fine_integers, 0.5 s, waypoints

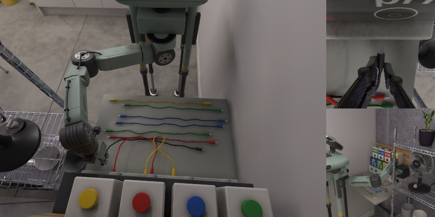R 743 -220 72, 8 0 -100, 0 -100 0, 12. Base. Camera 865 54 802, -45 -4 -89, -6 100 -2
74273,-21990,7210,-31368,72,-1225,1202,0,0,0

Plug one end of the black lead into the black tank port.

75483,-22122,7210,-31366,89,-1249,45,-14,-26,-2
